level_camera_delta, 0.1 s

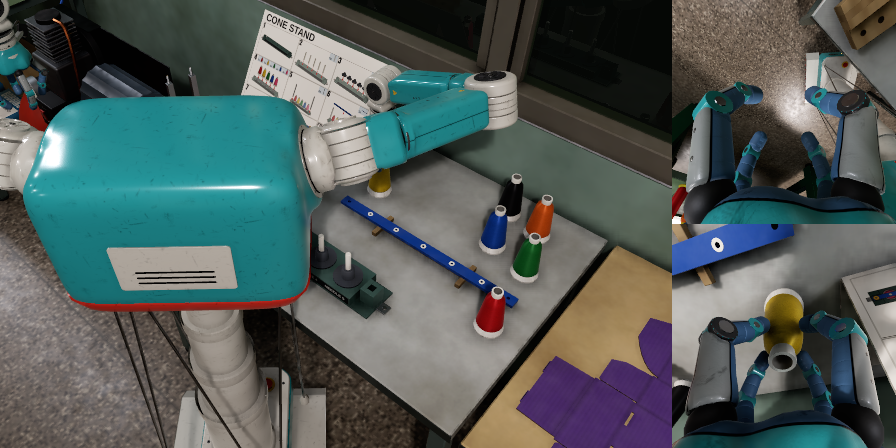R 97 1020 1185, 0 100 -1, 20 1 98, 40, tips 0 -27 123, 28 0 123, 0 27 123, -27 0 123. L -665 791 1133, 0 100 1, 74 0 67, 58, tips 0 35 123, 35 0 123, 0 -36 123, -36 0 123. Base. Camera 1116, -1 72 69, 100 1 0

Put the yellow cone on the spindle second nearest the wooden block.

R500506500500500500481t500504500i496500500m500495500r505500500 L500500500500500500501t500501500i501500500m500500500r500500500
